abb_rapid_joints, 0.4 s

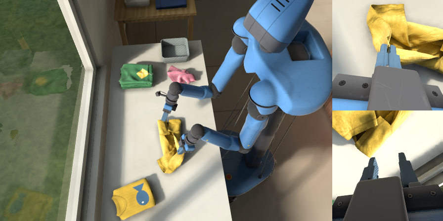R joints -23 18 113 5 -107 -136, 533 -6 158, 33 23 -92, 27 91 33, 42. L joints -1 -4 134 -4 -105 10, 456 223 130, 42 5 -90, 19 -98 3, 5. Torso joints 637. Base. Camera 497 988 1676, 1 -56 -83, -100 4 -5
T_ROB_R: MoveAbsJ [-22.5,17.5,112.6,5.3,-106.9,-135.8], vmax, fine, tool0;
T_ROB_R: g_MoveTo 42.0;
T_ROB_L: MoveAbsJ [-1.0,-3.5,133.6,-3.6,-105.1,10.4], vmax, fine, tool0;
T_ROB_L: g_MoveTo 4.5;
Set_torso [636.6];
Set_base [0.0,0.0,0.0];

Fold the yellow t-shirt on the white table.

T_ROB_R: MoveAbsJ [-23.4,18.3,111.9,5.9,-107.1,-136.9], vmax, fine, tool0;
T_ROB_L: MoveAbsJ [3.7,-17.2,142.3,0.0,-97.6,1.3], vmax, fine, tool0;
T_ROB_L: g_MoveTo 6.5;
Set_base [0.0,0.2,0.0];
